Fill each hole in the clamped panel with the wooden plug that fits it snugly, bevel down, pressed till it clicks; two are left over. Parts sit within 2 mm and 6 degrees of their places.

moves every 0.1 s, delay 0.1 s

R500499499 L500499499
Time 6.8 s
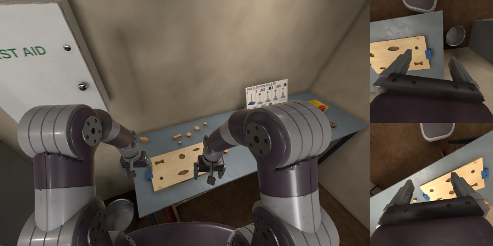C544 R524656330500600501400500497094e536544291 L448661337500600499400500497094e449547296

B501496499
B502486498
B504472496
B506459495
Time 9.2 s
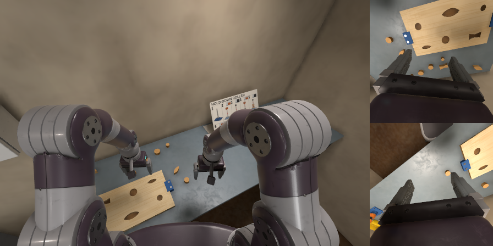C544 R524656330500600500400500497094e536544287 L448662337500600499400500497094e449547293

B535496496
B523497498
B510498499
hold
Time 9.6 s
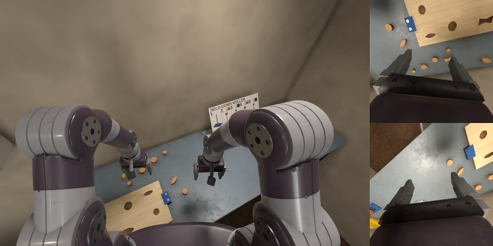C544 R524656329500600500400500497094e536543287 L448662335500600499400500497094e449547293

hold
hold
hold
hold
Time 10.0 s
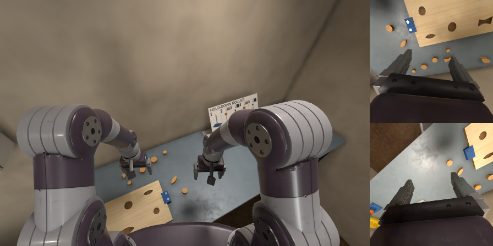C544 R524656330500600501400500497094e536544291 L448661337500600499400500497094e449547297

hold
hold
hold
L500503504500500500466
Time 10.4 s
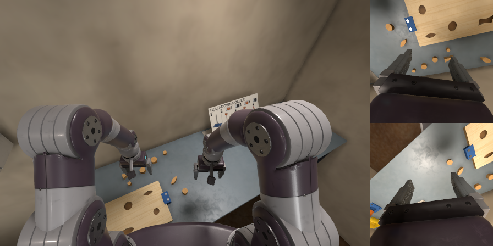C544 R524656330500600501400500497094e536544291 L448661337500600499400500497094e449547296

L501508512
L501515523
L502521532
L502526539
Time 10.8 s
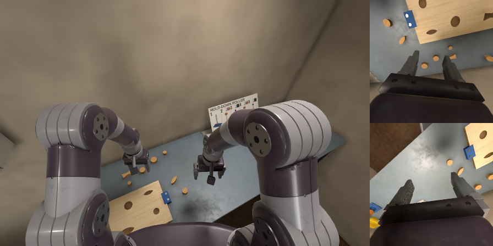C544 R524656330500600501400500497094e536544291 L448668346500600498400500496060e449553306

L502528543
L502529544
L503529544
L503530544
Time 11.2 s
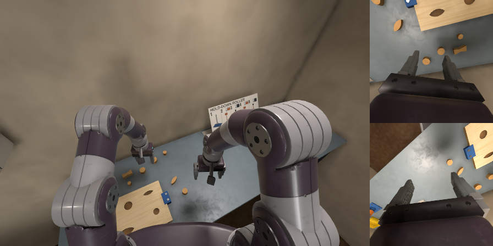C544 R524656330500600501400500497094e536544290 L449680364500600498400500497060e450568321

L502531544
L502533540502499500500
L502534535
L501532526
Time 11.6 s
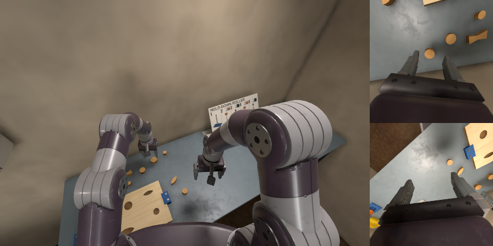C544 R524656330500600501400500497094e536544290 L450692379500600498400500496060e450582331

L501529516
L501521508
L500513502
L500505500
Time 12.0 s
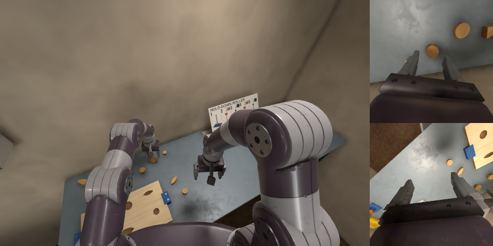C544 R524656330500600501400500497094e536544290 L451704386500600499400500496060e451597336

hold
hold
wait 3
L500498498
hold
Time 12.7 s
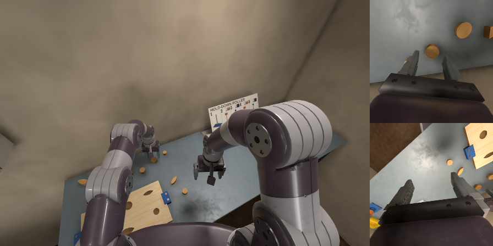C544 R524656330500600501400500497094e536544290 L451704386500600499400500496060e451598336

hold
hold
L500504500
L499509500
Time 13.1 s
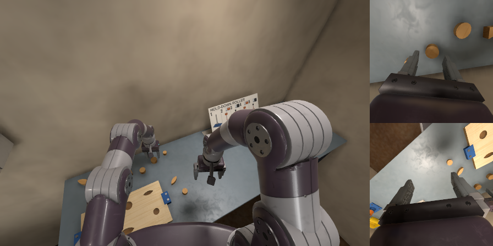C544 R524656330500600501400500497094e536544290 L451704386500600499400500496060e451597336

L499515500
L500519499
L500516499
L500510499
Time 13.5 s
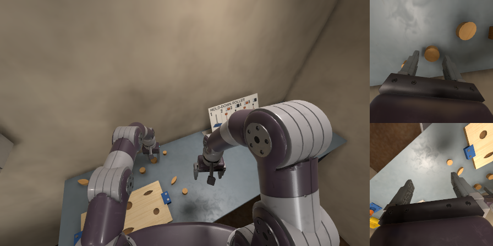C544 R524656330500600501400500497094e536544290 L450710386500600499400500496060e450603337

hold
hold
L500499499
L500499499500500500460
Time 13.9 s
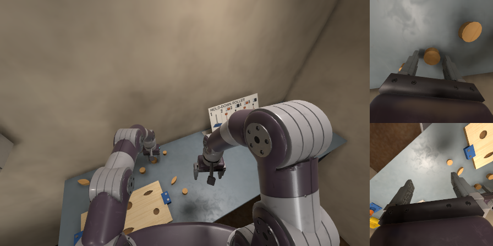C544 R524656330500600501400500497094e536544290 L450713386500600499400500496060e450605338

L500499499500500500460
L501499499500500500460
L501499499500500500490
L500499499501500500490
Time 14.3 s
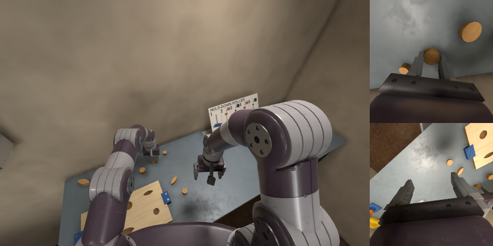C544 R524656330500600501400500497094e536544290 L451713386500600499400500496038e451605338

L500499499501500500490
hold
hold
hold
hold
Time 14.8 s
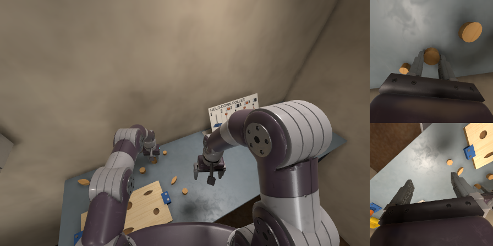C544 R524656330500600501400500497094e536544290 L451713386500600500400500496038e450605338

L500493499
L500485499
L499472496500499500500
L497463491499498500500
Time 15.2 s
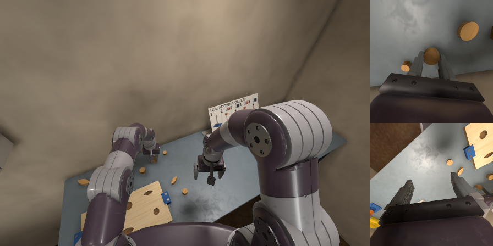C544 R524656330500600501400500497094e536544290 L450709386500600500400500496038e450602337

L493463478499496500500
L489470463499494500500
L485481453499493500500
L483490449499493500500
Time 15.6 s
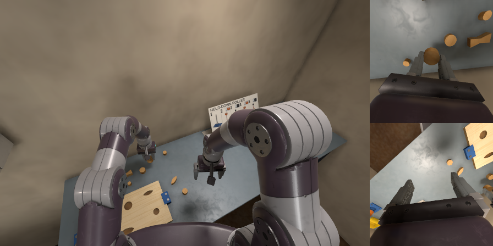C544 R524656330500600500400500497094e536544290 L447696375500600501401500489038e449586332

L483497448499493500500
L483499448499492500500
L483500447499492500500
L483500447499492500500
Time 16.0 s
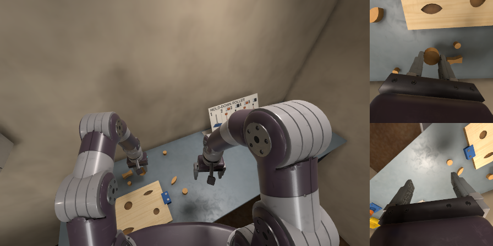C544 R524656330500600500400500497094e536544290 L439694354501600500402501478038e444575324

L483500447499493501500
L482501448499493501500
L483504449499493500500
L485507452500493500500
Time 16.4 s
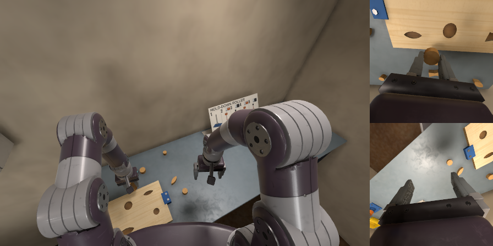C544 R524656330500600500400500497094e536544291 L431695330501600500406500467038e435569315

L488513462500495501500
L492517473499497500500
L496516486
L499512495
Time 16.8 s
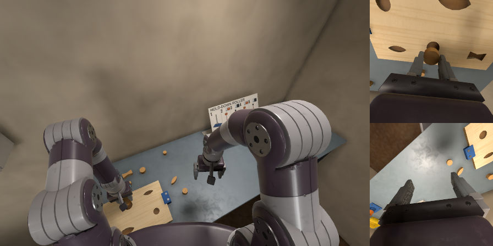C544 R524656330500600501400500497094e536544291 L427700319500600499407500462038e430572314

hold
L501501499
hold
hold
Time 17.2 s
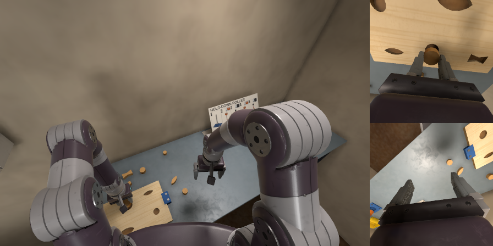C544 R524656330500600501400500497094e536544291 L427703319500600499407500462038e428575316

hold
hold
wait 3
L500502498
L500505497500499500500
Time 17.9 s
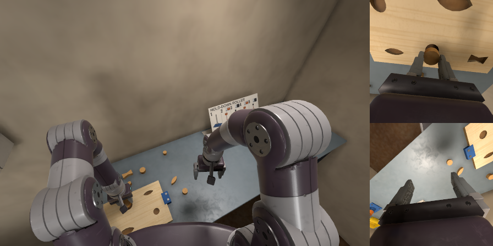C544 R524656330500600501400500497094e536544291 L427703319500600499407500462038e428575316

L500508498
L500508499
L500506499501503500500
L501504499501506500500
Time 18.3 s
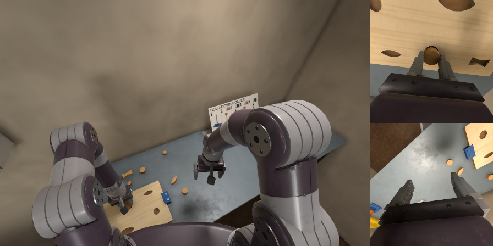C544 R524656330500600501400500497094e536544291 L427707318501600499407500463038e427579317

L501502499500507501500
L500501499500507501500
L500501499500507500500
L501502499500508500500
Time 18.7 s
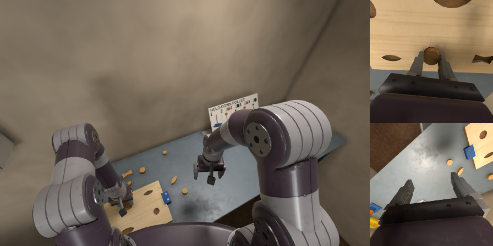C544 R524656330500600501400500497094e536544291 L427708318500600499404500472038e427580318

L501502500500510500500
L500503499500511500500
L500502499500508500500
hold
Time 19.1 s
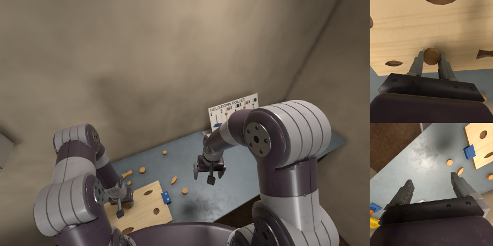C544 R524656330500600501400500497094e536544291 L427709318500600499401500485038e427581318

hold
hold
L500502499
L500505499
L500509499
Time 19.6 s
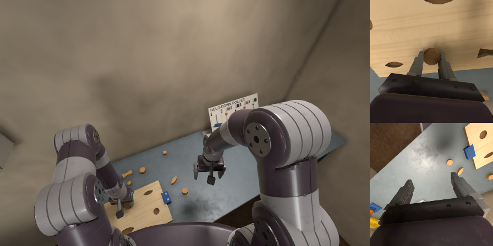C544 R524656330500600501400500497094e536544291 L427710318500600499401500486038e427583319

L500512499
L500512499
hold
hold
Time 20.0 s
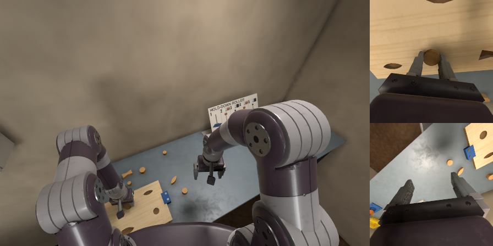C544 R524656330500600501400500497094e536544292 L426711319500600500401500486038e426584320

hold
L500504499
L500500499
L500498499
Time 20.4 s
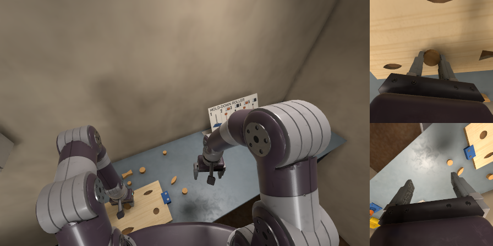C544 R524656330500600501400500497094e536544291 L427711319500600499401500486038e426584320

L500496499
hold
hold
L500496499500500500514
hold
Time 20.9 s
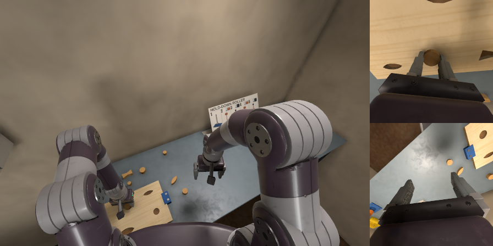C544 R524656330500600501400500497094e536544290 L427711318500600499401500486038e427584319

hold
hold
hold
hold
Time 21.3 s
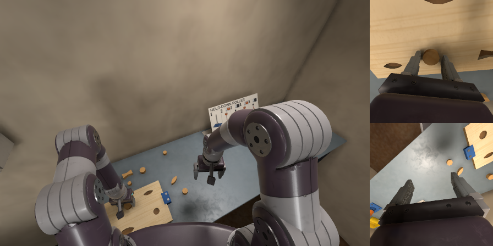C544 R524656330500600501400500497094e536544291 L427711318500600499401500486052e427583319

hold
L500492499
L500483500500500500524
L499470506500498500500
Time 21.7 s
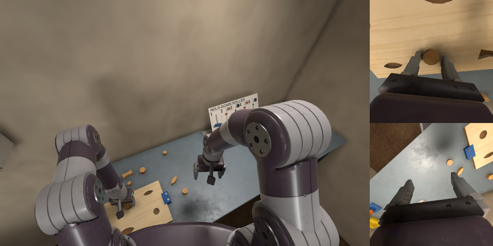C544 R524656330500600501400500497094e536544290 L427710318500600499401500486052e427582318

Re500500499 L496463515500494500500e507466489
L491468530500489500500e506475494
L487479545500486500500e503490502
L484489553500484500500e500503510
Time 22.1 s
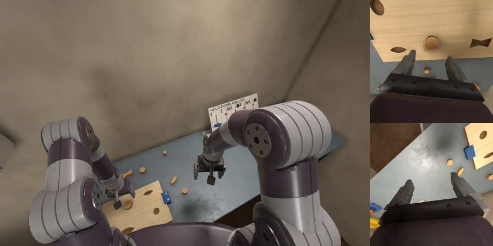C544 R524656330500600501400500497094e536544291 L424696328500600500403500475076e429570315

L483496555500484500500e498511516
L484502554501484500500e496519519
L485507551501485500500e495524520
L488514541501488500500e495528519
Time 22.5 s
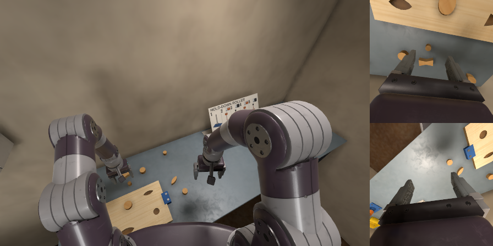C544 R524656330500600501400500497094e536544290 L418695348500600499410500456076e429574320

Re500501500 L492519529501491500500e496529515
L496518514501495500500
L499513504
L500507499
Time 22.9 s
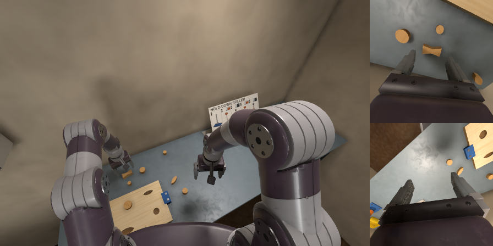C544 R524655330500600501400500497094e537543289 L415701362501600499417500444076e427585326

L500502499501500501500
hold
hold
L501504500
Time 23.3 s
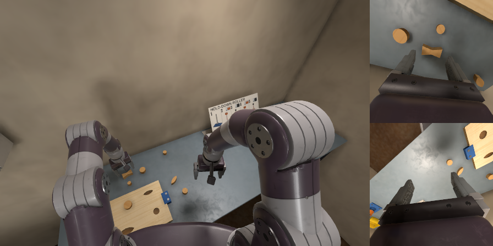C544 R524655330500600501400500497094e537543290 L414703362500600500417500444076e427586327

L501510500
L501517499
L501520499
L500516499
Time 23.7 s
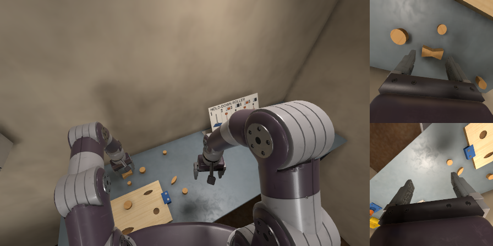C544 R524655330500600501400500497094e537543290 L414709362500600499417500444076e426592329

L500510499
L501504499
hold
hold
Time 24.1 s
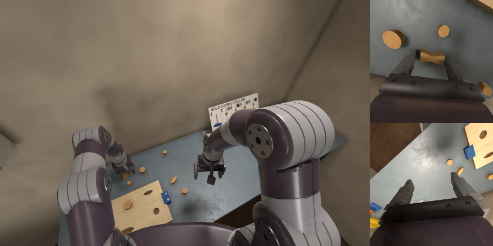C544 R524655330500600501400500497094e537543290 L414713362500600500417500444076e426594330

L500499499500500500460
L500499499500500500460
L500499499500500500460
L501499499500500500490
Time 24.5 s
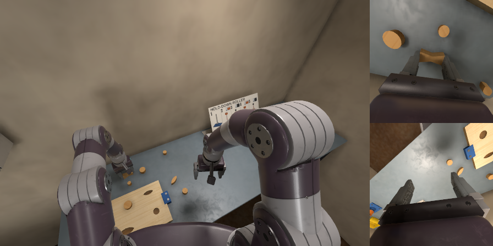C544 R524655330500600501400500497094e537543290 L414713362500600500417500444055e426594330

L501499499500500500490
L501499499500500500490
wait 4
L501493499
L500484499
L499471497500501500500
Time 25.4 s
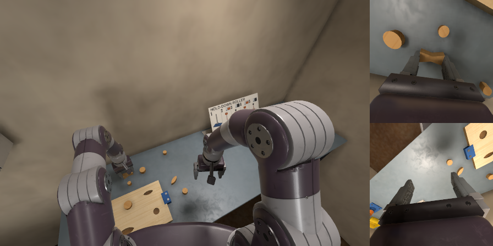C544 R524655330500600501400500497094e537543290 L414712362500600500417500444055e426593329

L498462491
L493462477500502500500
L488470463500503500500
L484481453499504500500
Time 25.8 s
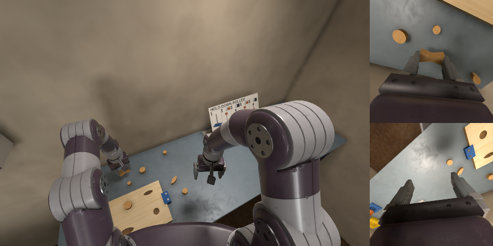C544 R524655330500600500400500497094e536543290 L413699358500600500416500445055e426581324

L482491449499504500500
L481497448499504500500
L481499447499504500500
L481500446499504500500
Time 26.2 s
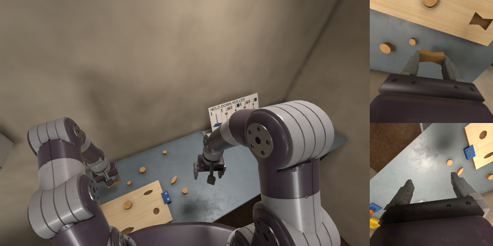C544 R524655330500600500400500497094e537543290 L404693336501600501413501451055e417571311

L481501447499504501500
L482504448499504501500
L484507451499503500500
L487513462499502500500
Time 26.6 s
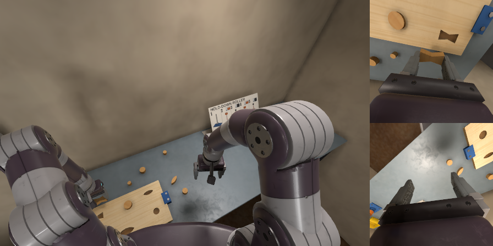C544 R524655330500600500400500497094e537544290 L396695315501600501410501456055e408570300

L491518474
L496517486500501501500
L499512495
L501506498
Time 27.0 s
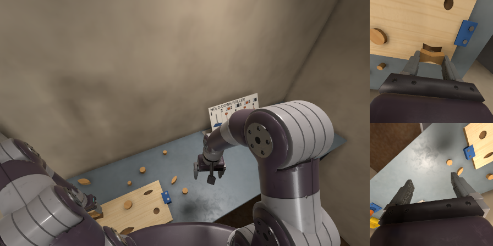C544 R524655330500600501400500497094e537543290 L393701306501600500410501457055e403574298

hold
L501499499
hold
hold
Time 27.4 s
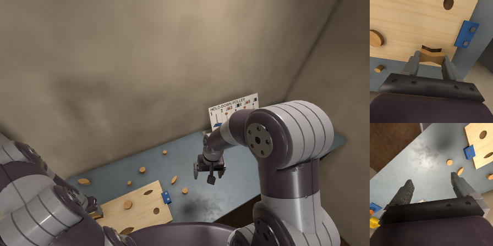C544 R524655330500600501400500497094e537543290 L393702305500600500409500458055e402576298

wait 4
L502503499
L502507500
L502509500
L501508499
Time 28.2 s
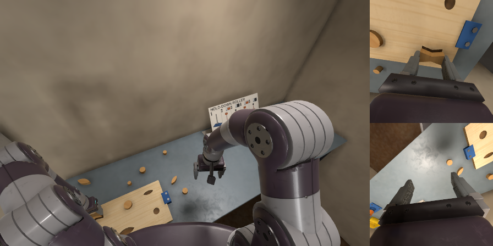C544 R524655330500600501400500497094e537543290 L393705306501600500409501458055e402577298

L500506499500500500500
L501504499
L501502499
L501501499
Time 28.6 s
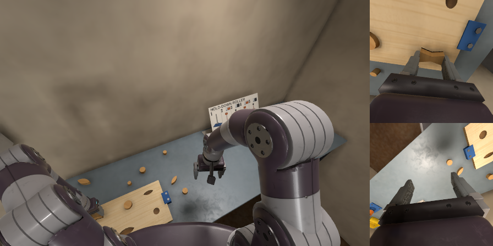C544 R524655330500600501400500497094e537543290 L393708305501600500409501458055e401580299

L501501499
L501501499
L501502500
L501502500
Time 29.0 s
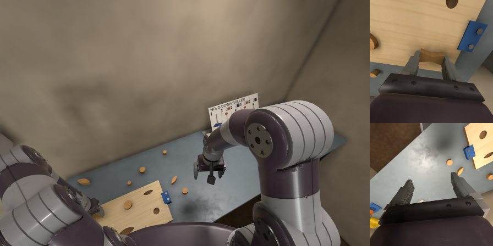C544 R524655330500600501400500497094e537543290 L393709305501600500409501458055e401582299

hold
hold
L501499499
hold
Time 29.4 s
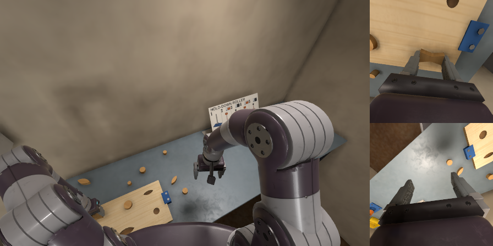C544 R524655330500600501400500497094e537543290 L393709305501600500409501458055e401582299

hold
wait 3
L502499500
hold
hold
